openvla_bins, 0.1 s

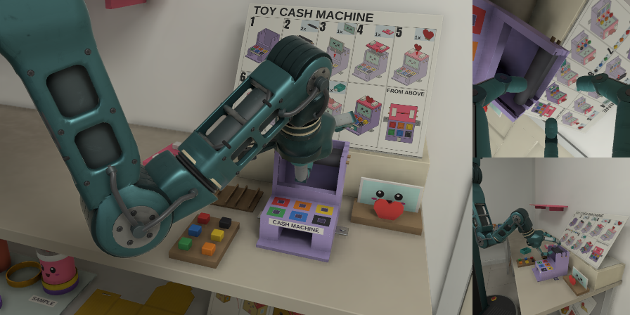R 130 -35 777, 28 1 96, 15 -99 -3, 73, tips 0 -44 146, 39 23 147, -39 22 147. Base. Camera 456, 3 -91 -42

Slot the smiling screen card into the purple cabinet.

128 128 128 128 128 128 245 128 123 127 132 130 128 124 130 128 128 128 128
